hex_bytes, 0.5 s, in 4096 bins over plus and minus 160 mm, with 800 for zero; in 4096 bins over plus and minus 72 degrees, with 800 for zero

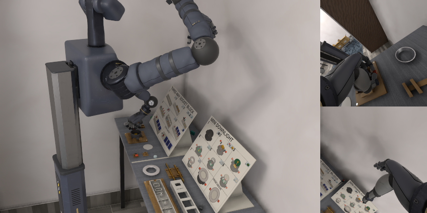R 187 311 1383, 13 99 9, 82 -15 55, 96, tips 15 -12 123, 21 106 124, 4 106 125, -13 107 122, -28 104 102. L -129 976 1711, -2 100 4, 95 1 30, 3, tips 18 -33 107, 19 -58 109, 7 -45 63, -10 -43 56, -22 -42 51. Base. Camera 1006, 2 43 90, 100 -4 0

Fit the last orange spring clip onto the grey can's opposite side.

800800800800800800000800800800800800800800800800800800800800800800800800800800800800E2280183B8087EE78E7FF80081286380281A84C7FD811826800800800
